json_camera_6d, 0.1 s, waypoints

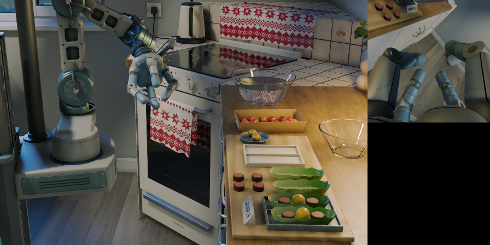R -74 -69 1376, 21 67 -71, -98 11 -18, 35, tips 0 -22 158, 50 0 162, 0 31 162, -22 0 160. Base. Camera 566, 0 -94 -33
{"arm": {"position": [-0.074, -0.069, 1.376], "rotation": [0.039, -0.731, -0.681, -0.978, 0.112, -0.176], "gripper": 0.035, "thumb": [0.000, -0.022, 0.158], "index": [0.050, 0.000, 0.162], "middle": [0.000, 0.031, 0.162], "ring": [-0.022, 0.000, 0.160]}, "base": [0.000, 0.000, 0.000]}

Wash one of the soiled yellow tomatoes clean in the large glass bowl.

{"arm": {"position": [-0.072, -0.068, 1.377], "rotation": [0.041, -0.731, -0.681, -0.978, 0.110, -0.176], "gripper": 0.031, "thumb": [0.000, -0.022, 0.158], "index": [0.045, 0.000, 0.160], "middle": [0.000, 0.027, 0.159], "ring": [-0.006, 0.000, 0.153]}, "base": [0.034, 0.000, 0.000]}
